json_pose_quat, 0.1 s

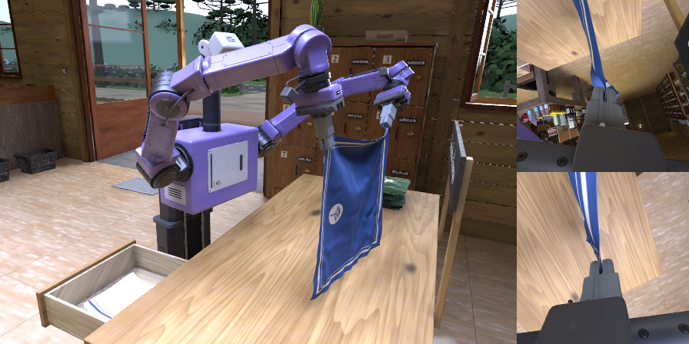R 568 -154 1245, 20 17 -96, 98 0 20, 2. L 569 221 1249, 14 -74 -66, 90 -17 39, 2. Base. Camera 935 -878 1414, -58 76 -29, 79 62 2
{"right": {"position": [0.568, -0.154, 1.245], "rotation": [0.012, 0.694, 0.708, 0.132], "gripper": 0.002}, "left": {"position": [0.569, 0.221, 1.249], "rotation": [0.380, 0.746, 0.520, -0.168], "gripper": 0.002}, "base": [0.000, 0.000, 0.000]}

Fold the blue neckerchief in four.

{"right": {"position": [0.567, -0.153, 1.245], "rotation": [0.012, 0.694, 0.708, 0.133], "gripper": 0.000}, "left": {"gripper": 0.000}}
